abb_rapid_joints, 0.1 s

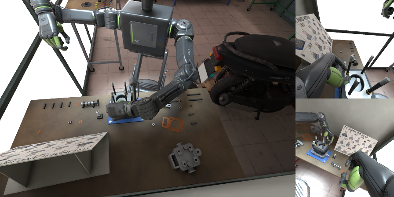R joints 101 70 -57 107 106 -91 29, 406 -271 1098, -10 24 -97, 94 35 -1, 11, tips 18 28 106, 17 66 108, 6 44 74, -10 40 66, -22 39 60. L joints 81 14 -62 50 114 -80 -9, 551 -17 941, -55 -38 -75, -57 83 0, 10, tips 16 -28 124, 15 -64 126, 7 -42 70, -10 -41 63, -21 -40 57. Torso joints 299. Base. Camera 842 196 1498, -54 -11 -83, -24 97 3
T_ROB_R: MoveAbsJ [101.4,69.6,-57.3,106.7,106.0,-90.8,28.9], vmax, fine, tool0;
T_ROB_R: g_MoveTo 11.4;
T_ROB_R: Set_thumb [17.5,28.4,106.0];
T_ROB_R: Set_index [17.4,65.9,107.9];
T_ROB_R: Set_middle [6.3,43.7,74.4];
T_ROB_R: Set_ring [-10.0,40.4,65.8];
T_ROB_R: Set_little [-21.6,39.0,59.7];
T_ROB_L: MoveAbsJ [80.9,14.2,-61.6,49.9,114.2,-80.0,-9.0], vmax, fine, tool0;
T_ROB_L: g_MoveTo 10.4;
T_ROB_L: Set_thumb [16.1,-27.6,123.8];
T_ROB_L: Set_index [15.0,-64.1,125.7];
T_ROB_L: Set_middle [6.6,-41.9,70.2];
T_ROB_L: Set_ring [-10.0,-40.6,63.1];
T_ROB_L: Set_little [-21.4,-39.5,57.3];
Set_torso [299.5];
Set_base [0.0,0.0,0.0];

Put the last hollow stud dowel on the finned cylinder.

T_ROB_R: g_MoveTo 11.5;
T_ROB_R: Set_thumb [17.8,28.6,106.1];
T_ROB_R: Set_index [17.4,65.8,107.8];
T_ROB_R: Set_middle [6.3,43.8,74.0];
T_ROB_R: Set_ring [-10.0,40.5,65.8];
T_ROB_R: Set_little [-21.2,39.1,59.2];
T_ROB_L: MoveAbsJ [81.1,14.2,-61.5,49.7,114.2,-80.2,-9.0], vmax, fine, tool0;
T_ROB_L: g_MoveTo 12.6;
T_ROB_L: Set_thumb [14.8,-25.7,124.1];
T_ROB_L: Set_index [14.5,-63.4,125.7];
T_ROB_L: Set_middle [6.3,-42.7,72.1];
T_ROB_L: Set_ring [-10.0,-40.9,64.6];
T_ROB_L: Set_little [-21.4,-39.5,59.3];
Set_base [-0.1,0.1,0.0];
